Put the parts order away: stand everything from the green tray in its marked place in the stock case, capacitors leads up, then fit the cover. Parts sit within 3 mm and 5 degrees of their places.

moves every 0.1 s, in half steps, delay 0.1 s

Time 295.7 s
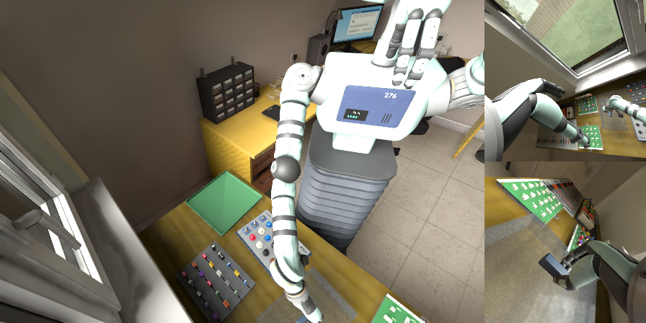C545 R542702287500600500559500419011t513526604i517549605m503549605e531633372 L557537332500600500530500595081t513510603i518411604m503410605e633522360

hold
R502480504
R500462506500498500500
R501440511500492500500
R498422517500486500500
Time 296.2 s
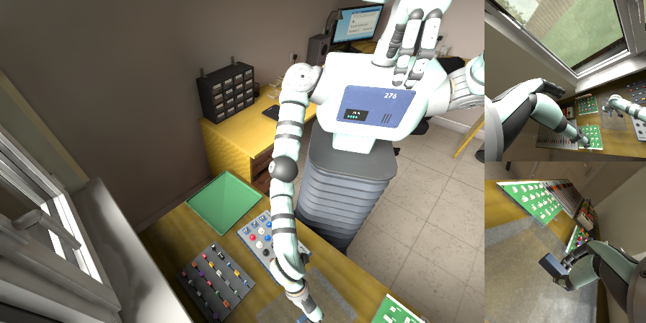C545 R542699287500600500559500419011t513526604i517549605m503549605e529635374 L557537332500600501530500595081t513510603i518411604m503410605e633522360

R495430525500480500500t500516495i500489496m501494498
R492448530500472500500
R492470538500466500500
R490486542501464498500
R488494551501462498500
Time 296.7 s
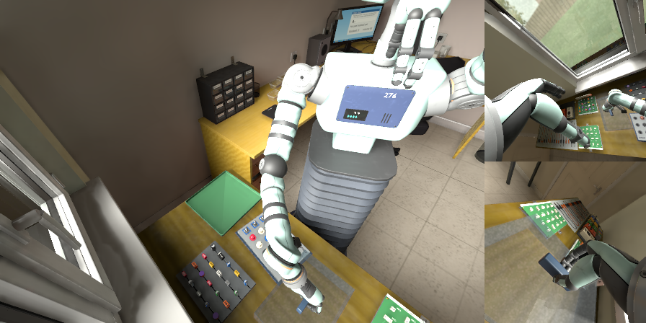C545 R540684294499600500576500435011t513525604i517549605m504549605e522638380 L557536332500600500530500595081t513510603i518411604m503410605e633522360

R487496558501462498500
R484496562500462500500
R484494565500462500500
R484494565501462498500
R484496565501460498500
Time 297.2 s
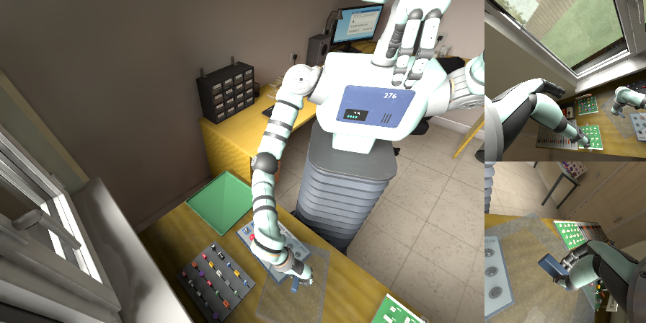C545 R536684307499600499592500462011t512525604i518549605m504549605e515642387 L557537332500600501530500595081t513510603i518411604m503410605e633522360

R484496565503460500500
R484496565503462500500
R484496565500462500500
R484496565500462500500
R485496566503460500500
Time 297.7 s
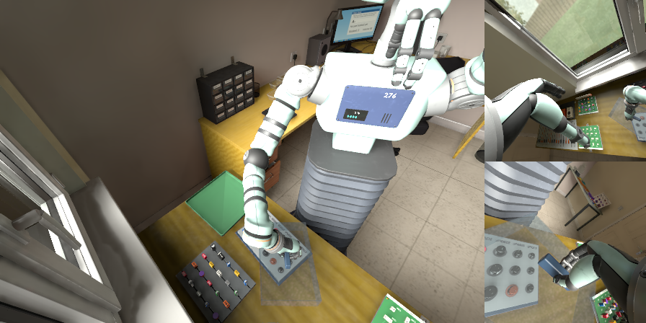C545 R530684327499600499600501501011t512525604i518549605m504549605e508644396 L557537332500600501530500595081t513510603i518411604m503410605e633522360

R485496564503460500500
R485496561501462498500
R487494555501462498500
R489496546503462500500
R490498539503464500500
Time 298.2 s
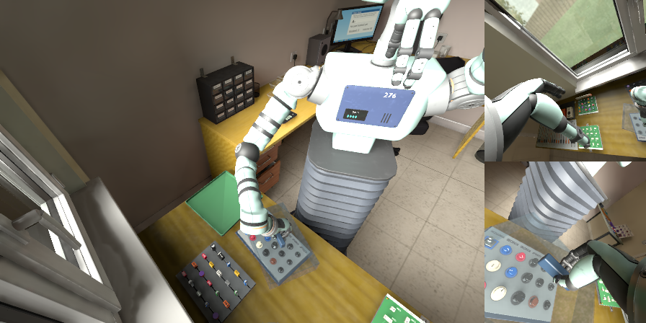C545 R525684343499600499593501537011t512525604i518549605m504549605e500642404 L557537332500600500530500595081t513510603i518411604m503410605e633522360

R493504533501470498500
R495514527500476500500
R499530520500482500500
R500540513502488501500e524524502
R502532507e524522500
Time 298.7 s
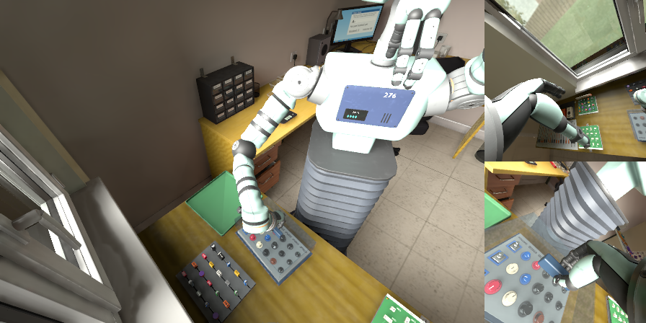C545 R523689351500600500580500560011t512525604i518549605m504549605e499642407 L557537332500600500530500595081t513510603i518411604m503410605e633522360

R503518503e514512499
R502506501e506504500
Re501500498
hold
hold
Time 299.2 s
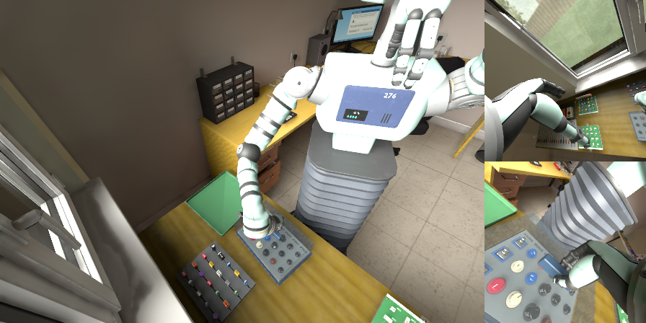C545 R523695352499600501579500562011t512525604i518549605m504549605e502646407 L557537332500600500530500595081t513510603i518411604m503410605e633522360

hold
hold
R503496500
hold
hold
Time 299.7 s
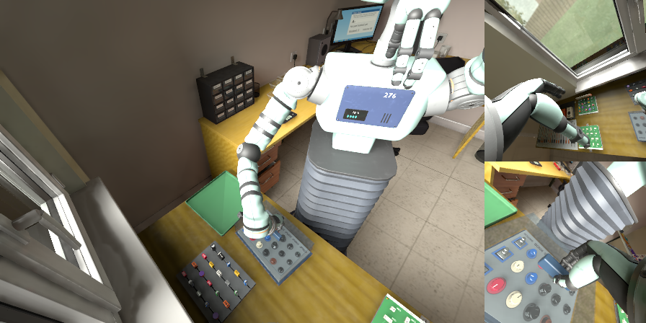C545 R523695352499600501579500562011t512525604i518549605m504549605e503646407 L557537332500600500530500595081t513510603i518411604m503410605e633522360

Rt502517494i500491496m500493497
hold
hold
R504496501500502497500
R504500501500506497500
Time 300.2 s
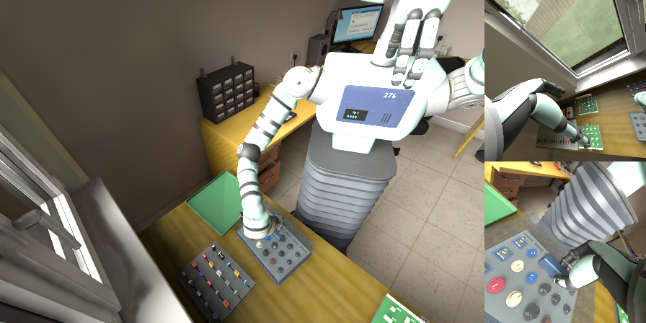C545 R523695352499600501579500561011t513525604i518549605m503549605e503646407 L557537332500600500530500595081t513510603i518411604m503410605e633522360

R503502503
R503504503
R503506503
R503506503500500500500
R502508501
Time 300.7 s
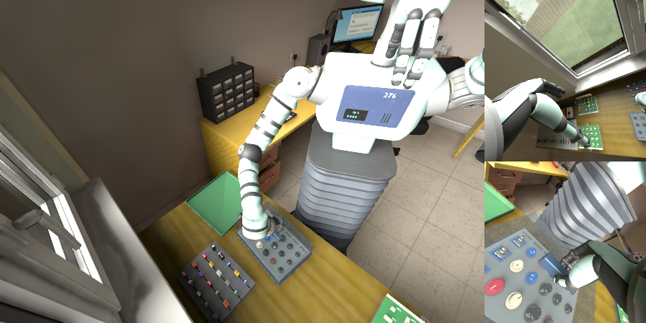C545 R523697352501600500580499559011t513526604i518549605m503549605e504647407 L557537332500600500530500595081t513510603i518411604m503410605e633522360

R502496501
R502494501
hold
hold
hold
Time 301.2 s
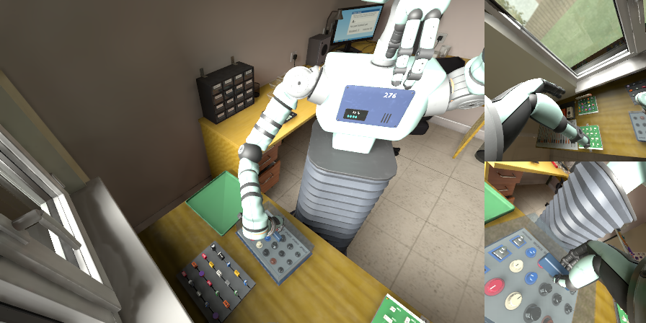C545 R523697352501600501580499559011t513526604i518549605m503549605e504647407 L557537332500600500530500595081t513510603i518411604m503410605e633523360

hold
hold
R502490501
R502482501
hold
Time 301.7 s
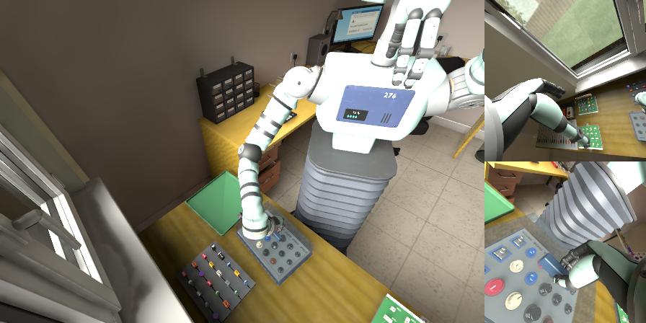C545 R523697352501600501580499559011t513525604i518549605m503549605e503646407 L557537332500600500530500595081t513510603i518411604m503410605e633522360

R504492501
hold
hold
hold
R502496501498498499500
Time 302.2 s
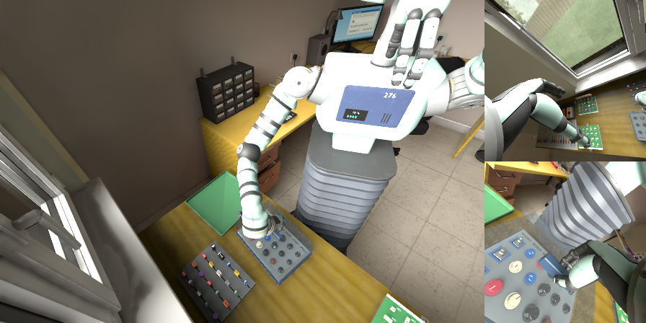C545 R523695352501600501580499559011t513525604i518549605m503549605e503646407 L557537332500600500530500595081t513510603i518411604m503410605e633522360

R502500501500494497500
R502504501
R503504500
R504504501
R503506503
